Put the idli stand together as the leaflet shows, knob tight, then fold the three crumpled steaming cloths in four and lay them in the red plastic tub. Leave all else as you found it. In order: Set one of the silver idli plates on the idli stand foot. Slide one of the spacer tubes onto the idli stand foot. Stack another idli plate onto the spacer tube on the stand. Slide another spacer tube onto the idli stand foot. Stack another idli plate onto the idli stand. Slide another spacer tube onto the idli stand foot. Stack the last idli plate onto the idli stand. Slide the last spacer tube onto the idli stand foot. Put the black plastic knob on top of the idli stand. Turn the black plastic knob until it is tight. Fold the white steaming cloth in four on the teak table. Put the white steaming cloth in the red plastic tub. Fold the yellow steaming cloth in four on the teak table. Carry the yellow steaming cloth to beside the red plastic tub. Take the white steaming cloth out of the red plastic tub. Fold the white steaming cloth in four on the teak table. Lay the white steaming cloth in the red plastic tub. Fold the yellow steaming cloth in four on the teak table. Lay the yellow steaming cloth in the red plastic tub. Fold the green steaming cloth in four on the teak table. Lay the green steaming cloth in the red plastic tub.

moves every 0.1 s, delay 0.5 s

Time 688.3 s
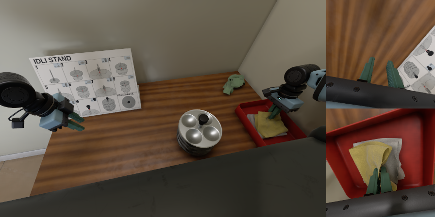C552 R627627334504597478480522595005e639543276 L424606310524597509464500593029e368527247

R500501500
hold
hold
R500500502500500500510
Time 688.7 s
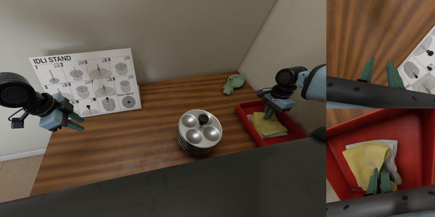C552 R626631337505597476481525595005e636543281 L424606310524597509464500593029e368527247

R500500503501500500516
R499500505502500500500
R499499505504500501500
R499500506505500501500
R499500506505500501500
R498500507505500501500
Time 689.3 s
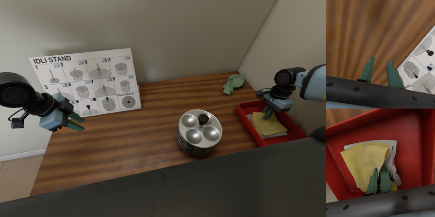C552 R626632337505597476480525595015e636544282 L424606310524597509464500593029e368527247

R499501508506500501500
R499501508506500501500
R498500508505500501500
R498499509505500501500
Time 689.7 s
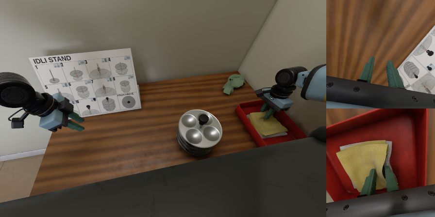C552 R626632340504598482480519596021e636544281 L424606310524597509464500593029e368527247

R498498509505500501500
R499495506504500501500
R500492504504500501500
R500488502
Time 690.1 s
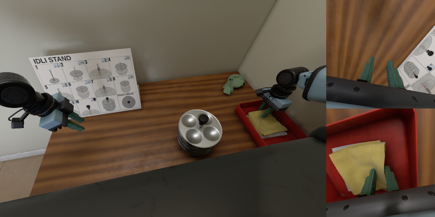C552 R625632343502599490480510597021e637544280 L424606310524597509464500593029e368527247

R499486501502500500503
R499486501
R500486500
R500487500
